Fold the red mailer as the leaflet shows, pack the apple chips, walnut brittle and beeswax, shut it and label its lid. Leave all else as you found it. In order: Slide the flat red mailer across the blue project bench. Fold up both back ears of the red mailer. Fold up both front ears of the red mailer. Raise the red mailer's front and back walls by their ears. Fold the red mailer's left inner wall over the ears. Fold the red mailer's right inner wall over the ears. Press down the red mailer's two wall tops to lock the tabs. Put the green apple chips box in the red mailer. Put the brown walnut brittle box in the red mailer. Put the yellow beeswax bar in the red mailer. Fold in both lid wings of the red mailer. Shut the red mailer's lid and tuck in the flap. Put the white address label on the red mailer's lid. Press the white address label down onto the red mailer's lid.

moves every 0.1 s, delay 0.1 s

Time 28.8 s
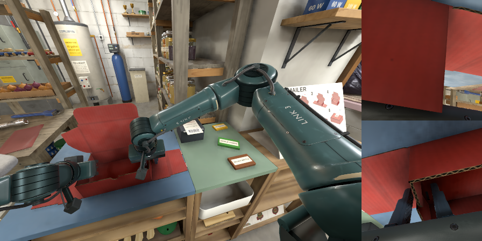C531 R471600332491594533404500473031e546521325 L418598325481569570403500475002e373540240

hold
hold
R499502502
R499503502
R500502502
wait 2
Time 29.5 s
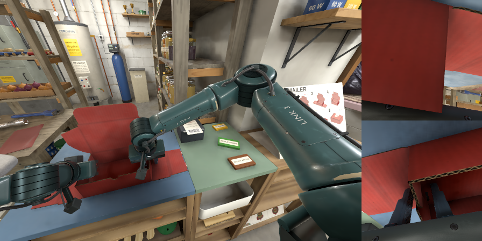C531 R471600332491594533404500473031e546521325 L418598325481569570403500475002e373540240

R499501501500500500468
R498501501
R498501500
R498501500
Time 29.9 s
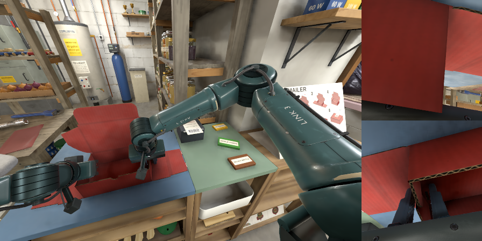C531 R471600332491594533404500473015e545521325 L418598325481569570403500475002e373540240

R498502500
R497502501 L502517499
R498505501 L502511499
R499508501 L502505499
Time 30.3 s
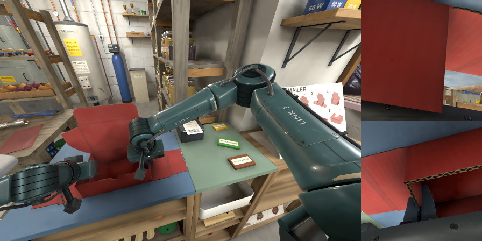C531 R471600332491594533404500473002e545521325 L418598325481569570403500475002e373540240

L503504499
L503503499
hold
hold
R499509501 L502498500498501499540
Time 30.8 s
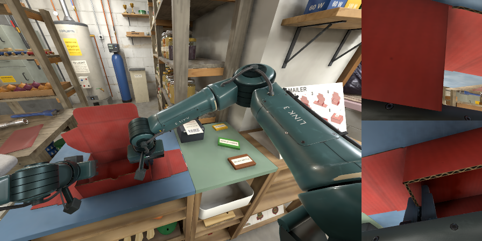C531 R471600332491594533404500472002e545521325 L418598325481570569403500474002e373539240

L502492499497501499540e501490500
L500484498492501498540
L498480497487500496500
L497477495485500495500
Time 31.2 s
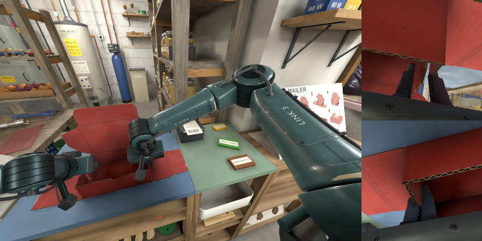C531 R470601332491594533404500472002e545521325 L418593324484576563403500475028e373536240

L494477493484500495500
R500509501499500502500 L486481489485500492500
R500509501499500504500 L477486485487501489500
R500509501498500505500 L470489481488502487500
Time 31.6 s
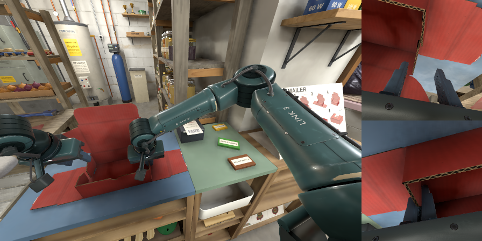C531 R470601332488594532404497472002e546522325 L412583318495590543403506475046e372529233

R500509501498500505500 L466491480489503487500
R500509501498500506500 L463496481489503487500
R500509501498500506500 L461501483489502488500
R499509501498500506500 L459507485489502489500
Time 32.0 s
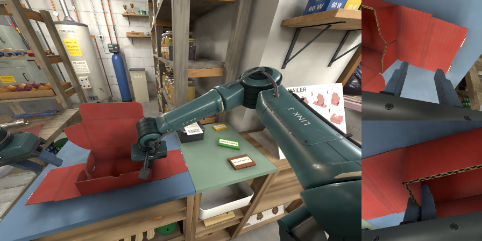C531 R471601332481593530405489472002e551523326 L396580309515595527405522476046e369533222

R499509501498501506500 L458512486488502490500
R499509502498501507500 L460516489489502492500e500504504
R499509501498500506500 L467519492491502494500e501502508
R499509501499500504500 L481522496494501496500
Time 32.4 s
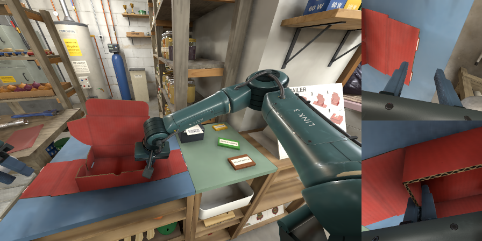C531 R471600332473592528406481473002e556525326 L380586304528595511408530475046e369535223

R499509501 L496522500497500499500
L509514504
L517504506500500499500
L515494505501500495500
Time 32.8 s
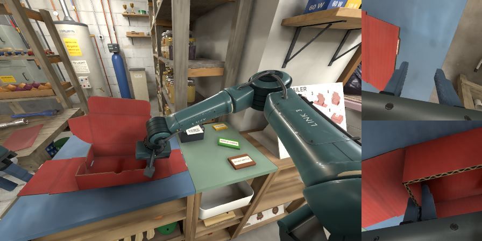C531 R471600332472592528406480473002e557525326 L382592305530595509409532474046e369537225

L509488503502500491500
L511486504503500487500
L513486504504500485500
L516487505504501486500
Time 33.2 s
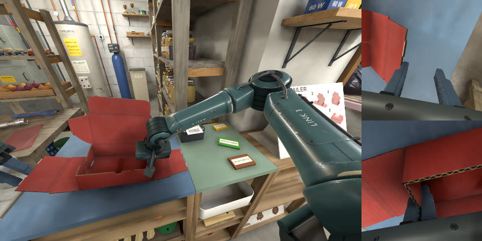C531 R471600332472592528406480473002e557525326 L386585306546588513416548476046e369538224

L519488507504500487500
L524493508504500486500
L527500509504500485500e500504500
L526508509504500485500e499512502
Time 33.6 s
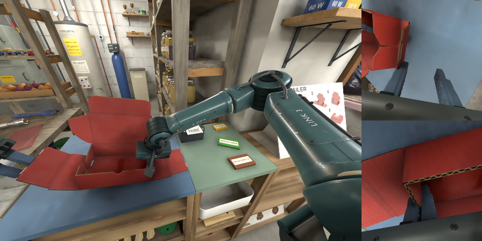C531 R471600332473592528406480473002e557525326 L396582309564575519428566479045e369539224

Re499503501 L526516508504501486500e499526502
L524519507503501487500e501532502
L521515506503501489500e502533501
L520510506502500492500e502523502
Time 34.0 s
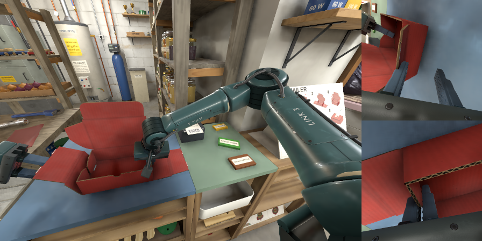C531 R471600332477593530405484474004e554523326 L404586311577560522442580484046e369548225

L520505506501500495500
L517493506
L513482505
L513482504
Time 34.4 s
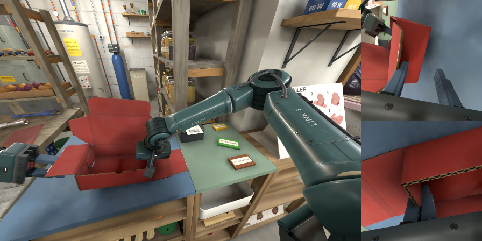C531 R471600332473592529406480473002e556524326 L411584313581554523448584486045e370554225

R497509500499500499500 L512491503
R497509500500500496500 L511500503
R497509500500500495500 L512508503
R497509500501500494500 L514512504498501505500
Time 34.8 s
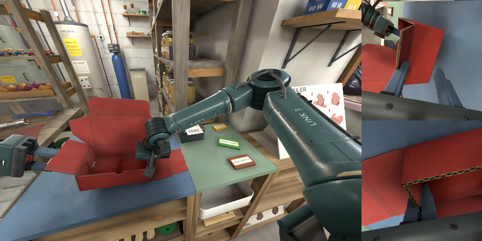C531 R471600332475592529405483473002e556524326 L413579314581553524449585486045e370553226

R496509499501500492500 L517515505497501510500
R495509498501501492500 L520518505495501514500
R496509499502501492500 L520519505494501517500
R495508499502501493500 L521517504494501519500
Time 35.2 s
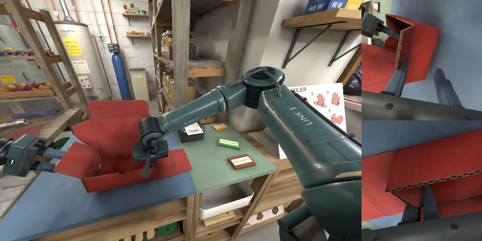C531 R471601332484594530404493471006e550522326 L416584315570568521435573480045e370551229

R496507501503502493500 L518513503495501520500
L507509502495500520500
L507506502494500519500e505485521
L509505503494500519500e508482523
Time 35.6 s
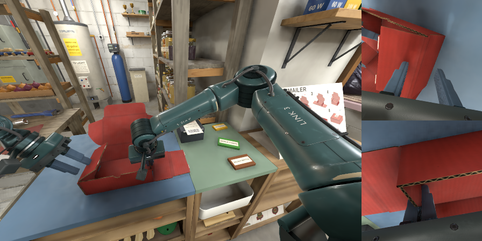C531 R470601332488594532404498471002e546522325 L421587316548587514417550476045e372546237

L509506503494500519500e510486526
L509509503494500519500e511488525
L509511503494500519500
L507517503498499519500
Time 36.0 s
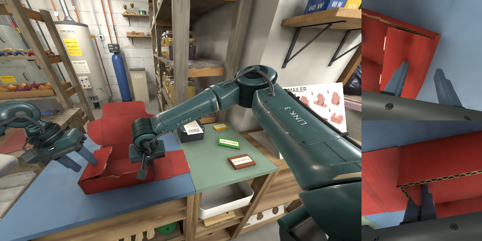C531 R471601332488594532404498471002e546522325 L423587317525596508407526473045e375540245

L505525505503499518500
L503531506507499516500
L502538509510499515500
R499503503499500500500 L499503503499500500500
